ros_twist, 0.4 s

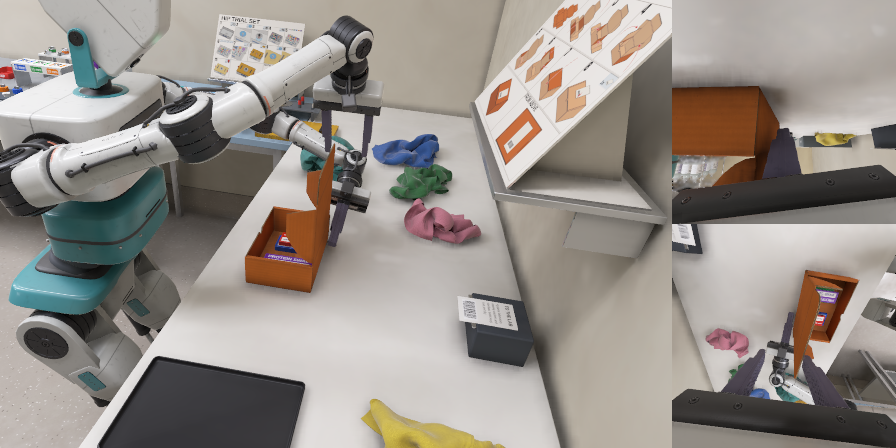R 567 39 320, 4 41 -91, -100 10 0, 68. L 556 72 52, -15 -88 -45, 99 -9 -14, 0. Base. Camera 568 -882 695, -1 85 -53, 100 6 8

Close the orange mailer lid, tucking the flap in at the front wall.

right_twist: {linear: {x: 0.003, y: 0.005, z: -0.037}, angular: {x: 0.00, y: 0.00, z: 0.00}}
right_gripper: {position: 0.068}
left_twist: {linear: {x: -0.014, y: 0.005, z: 0.000}, angular: {x: 0.00, y: 0.00, z: -0.01}}
left_gripper: {position: 0.000}
cmd_vel: {linear: {x: 0.000, y: 0.000}, angular: {z: 0.000}}
